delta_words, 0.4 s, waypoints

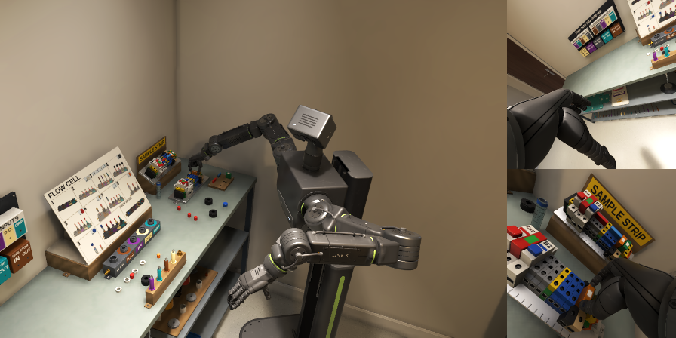R -209 1118 1893, -3 100 -1, -95 -2 32, 12, tips 12 22 104, 12 57 105, 5 37 53, -9 36 47, -18 35 43. L 60 842 798, 0 100 0, 98 0 21, 81, tips 13 10 103, 18 -89 104, 3 -90 105, -11 -90 102, -24 -88 86. Base. Camera 1193, 4 49 87, 100 -8 0

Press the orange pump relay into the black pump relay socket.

R down 12 away 1 cw 1 close 12t504536483i507463481m500500500r500500500l501500500 L right 0 B500500500
